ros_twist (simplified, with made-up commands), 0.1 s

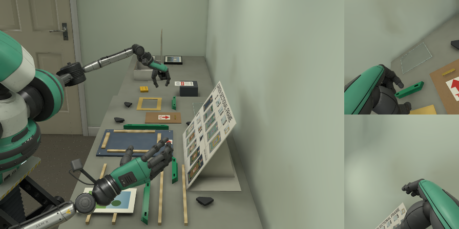R 566 -88 277, 10 98 17, 91 -16 38, 96, tips 15 -12 123, 21 106 124, 4 106 125, -13 107 122, -28 104 102. L 386 780 141, 3 12 -99, -91 -41 -8, 20, tips 15 -22 124, 15 -71 125, 6 -43 74, -10 -40 66, -22 -39 60. Base. Camera 815 -915 760, -20 89 -41, 98 22 2

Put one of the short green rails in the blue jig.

right_twist: {linear: {x: 0.000, y: 0.000, z: 0.000}, angular: {x: 0.00, y: 0.00, z: 0.00}}
right_gripper: {position: 0.096}
right_thumb: {thumb_x: 0.000, thumb_y: 0.000, thumb_z: 0.000}
right_index: {index_x: 0.000, index_y: 0.000, index_z: 0.000}
right_middle: {middle_x: 0.000, middle_y: 0.000, middle_z: 0.000}
right_ring: {ring_x: 0.000, ring_y: 0.000, ring_z: 0.000}
right_little: {little_x: 0.000, little_y: 0.000, little_z: 0.000}
left_twist: {linear: {x: 0.007, y: 0.009, z: -0.022}, angular: {x: 0.02, y: 0.09, z: 0.00}}
left_gripper: {position: 0.020}
left_thumb: {thumb_x: 0.000, thumb_y: 0.000, thumb_z: 0.000}
left_index: {index_x: 0.000, index_y: 0.000, index_z: 0.000}
left_middle: {middle_x: 0.000, middle_y: 0.000, middle_z: 0.000}
left_ring: {ring_x: 0.000, ring_y: 0.000, ring_z: 0.000}
left_little: {little_x: 0.000, little_y: 0.000, little_z: 0.000}
cmd_vel: {linear: {x: 0.000, y: 0.000}, angular: {z: 0.00}}
